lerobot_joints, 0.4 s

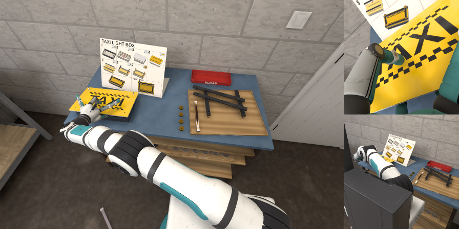R joints -69 77 46 -83 62 -63, 554 670 97, 94 0 -34, -34 0 -94, 42, tips 0 -6 136, 112 -36 129, 24 33 150, -24 33 149, -115 -38 126. Torso joints 718. Base. Head 8 53. Camera 15 202 795, 59 8 -80, 14 -99 0
{"j1.pos": -69.0, "j2.pos": 76.6, "j3.pos": 45.9, "j4.pos": -83.1, "j5.pos": 62.2, "j6.pos": -62.9, "grip.pos": 27, "thumb_x.pos": 0.0, "thumb_y.pos": -6.2, "thumb_z.pos": 136.4, "index_x.pos": 111.5, "index_y.pos": -36.5, "index_z.pos": 129.2, "middle_x.pos": 24.1, "middle_y.pos": 33.0, "middle_z.pos": 149.7, "ring_x.pos": -23.6, "ring_y.pos": 32.8, "ring_z.pos": 149.4, "little_x.pos": -115.3, "little_y.pos": -37.9, "little_z.pos": 126.5, "t1.pos": 718.2, "forward.pos": 0.0, "left.pos": 0.0, "turn_left.pos": 0.0, "pan.pos": 8.0, "tilt.pos": 53.1}

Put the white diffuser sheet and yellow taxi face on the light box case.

{"j1.pos": -69.0, "j2.pos": 76.6, "j3.pos": 45.9, "j4.pos": -83.1, "j5.pos": 62.2, "j6.pos": -62.9, "grip.pos": 42, "thumb_x.pos": 0.0, "thumb_y.pos": -47.8, "thumb_z.pos": 144.1, "index_x.pos": 111.8, "index_y.pos": -36.2, "index_z.pos": 129.8, "middle_x.pos": 22.2, "middle_y.pos": 30.9, "middle_z.pos": 148.6, "ring_x.pos": -23.2, "ring_y.pos": 29.9, "ring_z.pos": 148.8, "little_x.pos": -116.0, "little_y.pos": -37.8, "little_z.pos": 126.1, "t1.pos": 718.3, "forward.pos": 0.0, "left.pos": 0.0, "turn_left.pos": 0.0, "pan.pos": 7.9, "tilt.pos": 53.1}
